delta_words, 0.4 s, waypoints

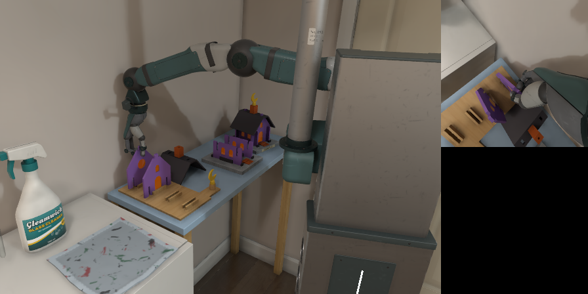R -233 474 1038, 54 80 -28, -71 60 37, 0, tips 19 59 116, 23 69 94, 5 70 101. Base. Camera 582, 1 40 92, 100 -2 0

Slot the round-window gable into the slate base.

R right 10 up 58 away 9 tipaway 0t502512492i500499501m500498501 B500500500
